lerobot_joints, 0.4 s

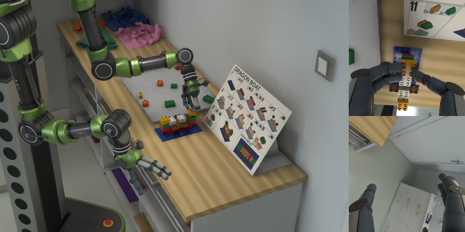R joints 6 -1 116 0 -106 -1, 560 -268 973, 75 -7 -66, 66 -5 75, 126, tips 0 -75 146, 12 74 147, -12 74 147. L joints 28 4 94 38 -86 108, 492 362 855, 1 0 -100, 70 -71 0, 14, tips 0 16 129, 12 -15 130, -12 -16 131. Torso joints 697. Base. Camera 1057 -1452 2106, -28 78 -56, 94 33 0
{"right_j1.pos": 5.8, "right_j2.pos": -0.6, "right_j3.pos": 115.7, "right_j4.pos": -0.2, "right_j5.pos": -106.5, "right_j6.pos": -1.0, "right_grip.pos": 100, "right_thumb_x.pos": 0.0, "right_thumb_y.pos": -74.9, "right_thumb_z.pos": 145.6, "right_index_x.pos": 11.5, "right_index_y.pos": 73.7, "right_index_z.pos": 146.7, "right_middle_x.pos": -11.5, "right_middle_y.pos": 73.7, "right_middle_z.pos": 146.7, "left_j1.pos": 28.0, "left_j2.pos": 3.8, "left_j3.pos": 94.4, "left_j4.pos": 38.3, "left_j5.pos": -85.5, "left_j6.pos": 107.6, "left_grip.pos": 11, "left_thumb_x.pos": 0.0, "left_thumb_y.pos": 16.0, "left_thumb_z.pos": 129.5, "left_index_x.pos": 11.5, "left_index_y.pos": -15.4, "left_index_z.pos": 130.3, "left_middle_x.pos": -11.5, "left_middle_y.pos": -15.7, "left_middle_z.pos": 130.9, "t1.pos": 697.2, "forward.pos": 0.0, "left.pos": 0.0, "turn_left.pos": 0.0}

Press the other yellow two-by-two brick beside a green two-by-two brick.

{"right_j1.pos": 5.7, "right_j2.pos": -0.6, "right_j3.pos": 115.7, "right_j4.pos": -0.2, "right_j5.pos": -106.5, "right_j6.pos": -1.0, "right_grip.pos": 100, "right_thumb_x.pos": 0.0, "right_thumb_y.pos": -74.8, "right_thumb_z.pos": 145.6, "right_index_x.pos": 11.5, "right_index_y.pos": 73.6, "right_index_z.pos": 146.8, "right_middle_x.pos": -11.5, "right_middle_y.pos": 73.6, "right_middle_z.pos": 146.7, "left_j1.pos": 28.2, "left_j2.pos": 3.7, "left_j3.pos": 93.7, "left_j4.pos": 38.4, "left_j5.pos": -85.0, "left_j6.pos": 107.0, "left_grip.pos": 0, "left_thumb_x.pos": 0.0, "left_thumb_y.pos": 10.0, "left_thumb_z.pos": 126.5, "left_index_x.pos": 11.5, "left_index_y.pos": -11.4, "left_index_z.pos": 128.4, "left_middle_x.pos": -11.5, "left_middle_y.pos": -10.8, "left_middle_z.pos": 128.9, "t1.pos": 697.2, "forward.pos": 0.0, "left.pos": 0.0, "turn_left.pos": 0.0}
